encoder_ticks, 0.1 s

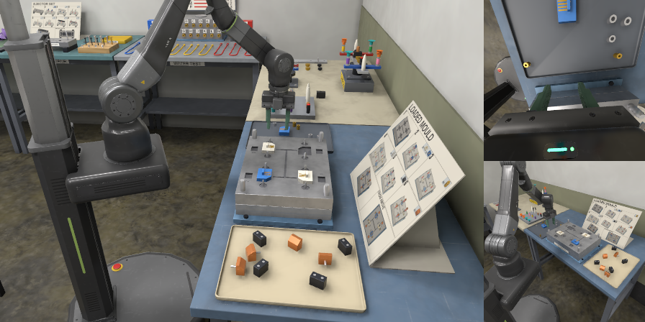R joints -8 45 86 0 49 -58, 574 2 104, -1 0 -100, 91 -42 0, 53. Torso joints 505. Base. Camera 104 -1207 687, 23 84 -49, 96 -28 -2
1962,2564,3024,2047,2607,1394,53,505,0,0,2048

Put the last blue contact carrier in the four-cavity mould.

1915,2611,2966,2050,2615,1438,53,505,0,0,2048
